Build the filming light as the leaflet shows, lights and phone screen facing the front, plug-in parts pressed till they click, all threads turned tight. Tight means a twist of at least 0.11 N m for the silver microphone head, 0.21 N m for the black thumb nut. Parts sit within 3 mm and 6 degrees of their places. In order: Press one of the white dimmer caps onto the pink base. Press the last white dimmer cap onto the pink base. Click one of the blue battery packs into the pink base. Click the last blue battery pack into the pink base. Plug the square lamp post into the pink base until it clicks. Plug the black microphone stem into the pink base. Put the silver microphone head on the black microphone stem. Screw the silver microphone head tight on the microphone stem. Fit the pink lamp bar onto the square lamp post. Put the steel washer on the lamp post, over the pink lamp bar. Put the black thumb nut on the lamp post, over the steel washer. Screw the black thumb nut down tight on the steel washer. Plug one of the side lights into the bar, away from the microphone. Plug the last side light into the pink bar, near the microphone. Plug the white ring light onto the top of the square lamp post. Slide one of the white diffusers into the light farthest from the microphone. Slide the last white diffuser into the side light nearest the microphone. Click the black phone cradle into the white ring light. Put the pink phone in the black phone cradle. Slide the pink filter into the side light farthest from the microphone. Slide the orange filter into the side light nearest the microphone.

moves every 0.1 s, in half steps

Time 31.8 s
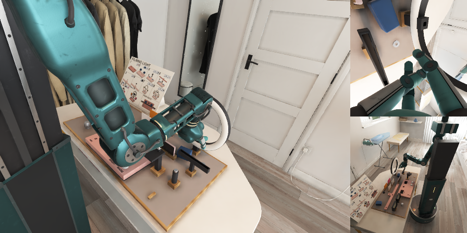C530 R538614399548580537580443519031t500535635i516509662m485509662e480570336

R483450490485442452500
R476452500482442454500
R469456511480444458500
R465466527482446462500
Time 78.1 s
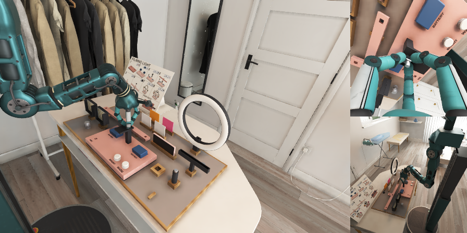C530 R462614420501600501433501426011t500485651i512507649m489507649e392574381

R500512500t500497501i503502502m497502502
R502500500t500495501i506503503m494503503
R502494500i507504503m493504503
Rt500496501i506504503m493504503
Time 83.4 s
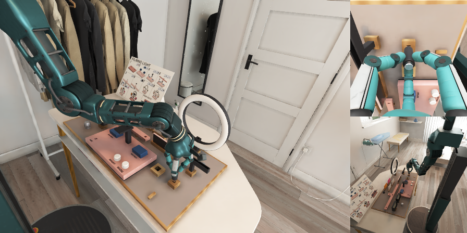C530 R516625372501600499405501469016t500484651i514508651m486508651e433566377

R484458539498484504500
R476464560494474503500
R469472575492468503500
R464478581491466505500
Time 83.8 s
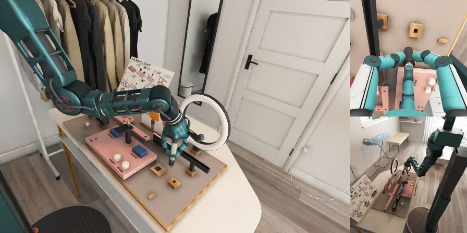C530 R511617383499600495412497453015t500484651i514508651m486508651e430568382

R460482580493464505500
R458484576493464505500
R459486574494464503500
R457488574494464503500
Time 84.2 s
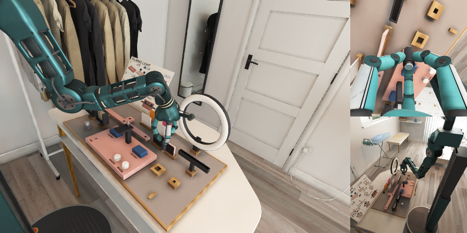C530 R502613400499599489428491431015t500484651i514508651m486508651e426569387

R455488572494464503500
R457488570496464502500
R457488570496464502500
R455488572496464502500
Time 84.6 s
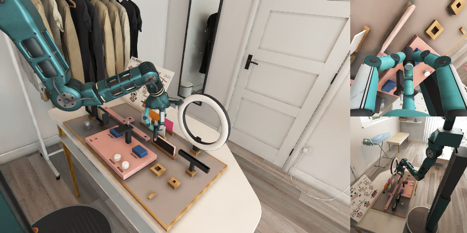C530 R492611416502599484450487415015t500484651i514508651m486508651e422570391

R457490572498464502500
R463492567500466502500
R475494552500476502500
R485494535500486502500
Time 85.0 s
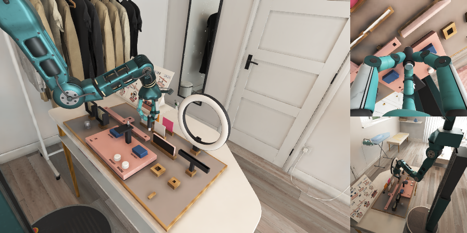C530 R484609430505598483471485405015t500484651i514508651m486508651e421570395

R492496515
R498500504502498500500
hold
hold
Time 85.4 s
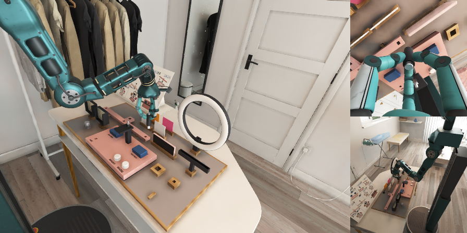C530 R483609432505598483474485404015t500484651i514508651m486508651e421570396

hold
B494500493
B484500481
R498496496 B472501468
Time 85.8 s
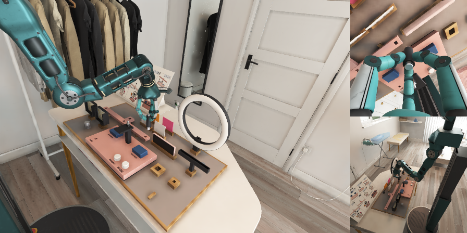C530 R483609429504598483472485405015t500484651i514508651m486508651e419570393

B461502456
R495494489i474483481 B452502446
Ri474483481 B445503438
Ri474483481 B439504431
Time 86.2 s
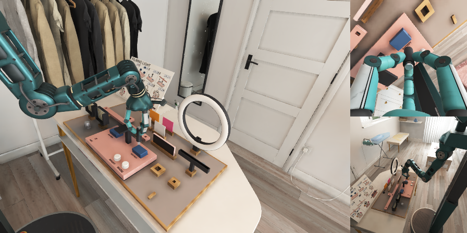C530 R476609397502599483457485411015t500484651i514508651m486508651e407570373

Ri474483481 B436504428
Ri474483481 B436504428
Ri474483481 B436504428
Ri474483481 B440504432
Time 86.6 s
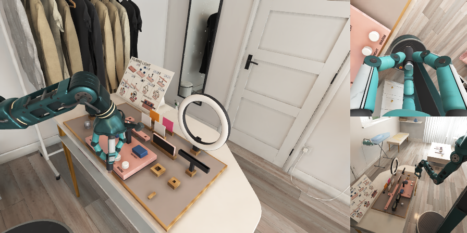C530 R458608359498599483439485422015t500484651i514508651m486508651e385570350

Ri474483481 B445504438
Ri474483481 B453503447
Ri474483481 B462502459
Ri474483481 B472501470
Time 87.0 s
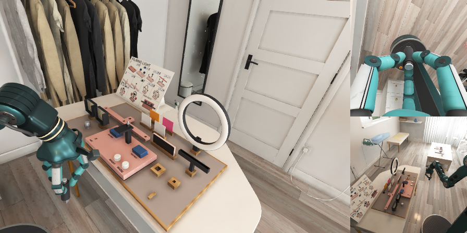C530 R438608333496599484426486434015t500484651i514508651m486508651e366570337

Ri474483481 B483501482
R506502503i474483481
R506502505i474483481
Ri474483481
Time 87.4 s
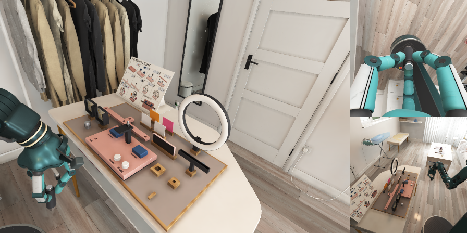C530 R434608329495599484424486436015t500484651i514508651m486508651e362570335

Ri474483481
Ri474483481
Ri474483481
Ri474483481
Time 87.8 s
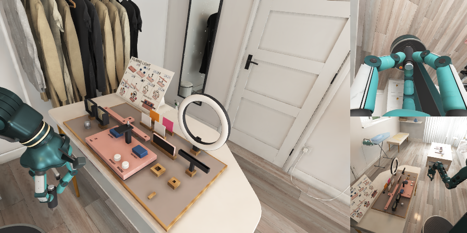C530 R434608329495598484424485436015t500484651i514508651m486508651e362570335

Ri474483481
Ri474483481
Ri474483481
R500500504500498500500i474483481
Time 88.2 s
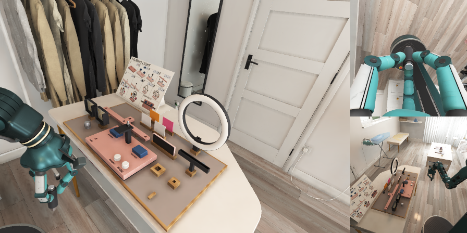C530 R434609329495598484424485436015t500484651i514508651m486508651e362570335

R496500516502494500500i474483481
R497502532502486502500i474483481
R497504556504476502500i474483481
R497506574506468503500i474483481
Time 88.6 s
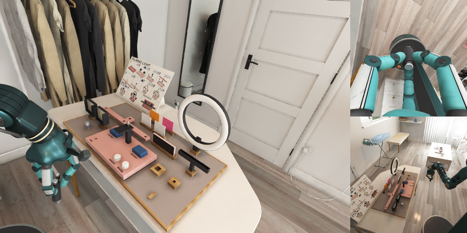C530 R434609336495599485432486428015t500484651i514508651m486508651e362570336

R494506586506464503500i474483481
R491506590506464503500i474483481
R491506594506462503500i474483481
R493506596508462503500i474483481
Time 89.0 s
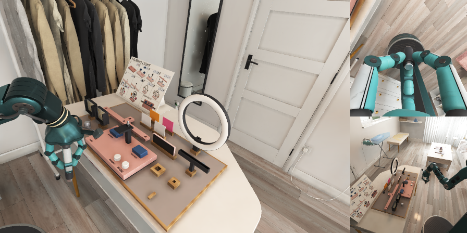C530 R432610356498599487455487412015t500484651i514508651m486508651e363570341

R492506602508464505500i474483481
R492506606508464503500i474483481
R491506608508464501500i474482481
R491508608508464501500i474482481
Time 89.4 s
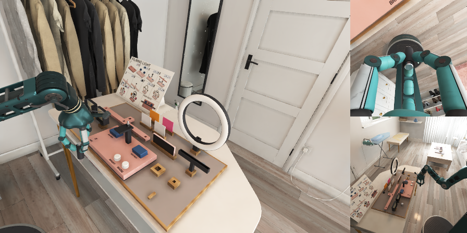C530 R431612379498600491481491402015t500484651i514508651m486508651e367568347

R490508605508464501500i475482481
R486508603508464501500i475482481
R486512603508464501500i475482481
R486518601508466501500i475482481
